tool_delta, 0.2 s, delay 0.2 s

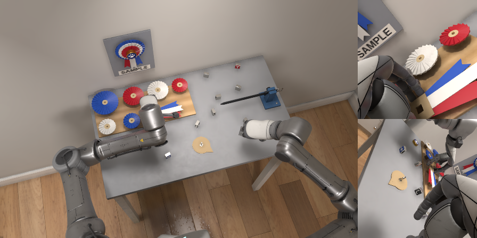R 256 1217 498, 2 95 33, -99 -4 16, 16, tips 15 28 134, 16 74 136, 7 47 80, -11 44 71. L -111 1284 619, 0 100 0, 24 0 -97, 38, tips 14 -22 134, 26 -77 135, 7 -76 135, -11 -44 71. Base. Camera 1328, -1 91 42, 100 1 0

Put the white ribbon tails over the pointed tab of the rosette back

R500500500t500500500i500500500m500500500r500500500 L501500496500500500485t500495499i500502499m500504499r500500497 B500500500
